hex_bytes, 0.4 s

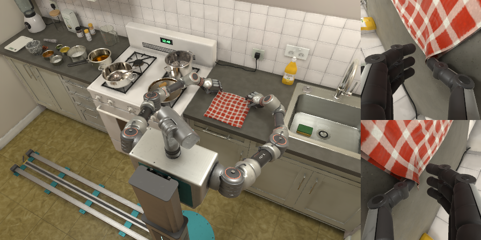R 366 1351 1295, -33 62 71, -34 -79 52, 18, tips 0 -19 145, 23 17 147, 0 17 147, -23 17 147. L 161 1348 1413, 78 61 12, -62 79 -1, 18, tips 0 19 145, 23 -17 146, 0 -17 147, -23 -17 146. Base. Camera 2301, -6 76 65, 100 8 0

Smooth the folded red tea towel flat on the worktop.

6F07B06EC81A798837DC38008008008008008008008008008008008006EC8536EC7E678D7CFDB7800800800800800800800800800800800800800800800
